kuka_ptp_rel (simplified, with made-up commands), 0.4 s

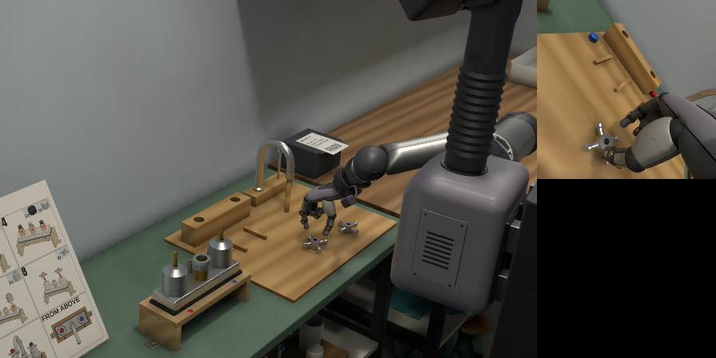R joints 117 99 41 132 -137 -50 52, 396 -279 61, 0 1 -100, 100 -2 0, 20, tips 13 17 105, 13 62 106, 5 36 63, -8 34 56. Torso joints 771. Base. Camera -210 1127 928, 41 -79 -45, -87 -49 7

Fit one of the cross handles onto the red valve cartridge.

PTP_REL {A1 0.06, A2 0.10, A3 0.04, A4 0.02, A5 0.12, A6 -0.03, A7 -0.17}
GRIP(19.0)
